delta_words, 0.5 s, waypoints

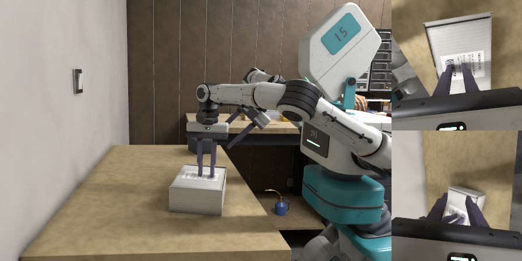R 105 225 1069, -66 74 15, 73 67 -10, 50. L 40 313 959, 0 100 0, -99 -1 14, 27. Base. Camera 404, 0 18 98, 100 -2 0

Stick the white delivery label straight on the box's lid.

R right 0 L left 8 up 63 near 34 tipaway 0 open 23 B500500500
